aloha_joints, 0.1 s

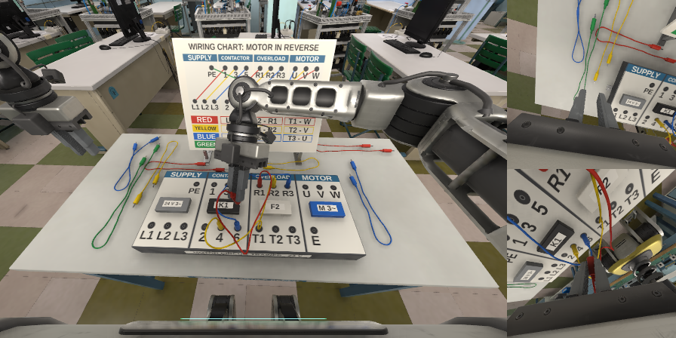R joints 85 11 -93 84 -56 89 -72, 318 39 164, -60 12 -79, -50 -83 25, 12. L joints 82 74 -72 101 -91 101 -154, 412 399 215, 0 1 -100, 0 -100 -1, 21. Torso joints 425. Base. Head 0 50. Camera 117 0 493, 64 0 -77, 0 -100 0
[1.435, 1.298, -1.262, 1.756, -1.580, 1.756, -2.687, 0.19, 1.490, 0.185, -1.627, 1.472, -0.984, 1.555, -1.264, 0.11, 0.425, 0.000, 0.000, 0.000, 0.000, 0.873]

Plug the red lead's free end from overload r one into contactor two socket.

[1.434, 1.299, -1.262, 1.757, -1.580, 1.755, -2.686, 0.19, 1.418, 0.053, -1.583, 1.319, -0.986, 1.534, -1.438, 0.00, 0.425, 0.000, 0.000, 0.000, -0.003, 0.872]
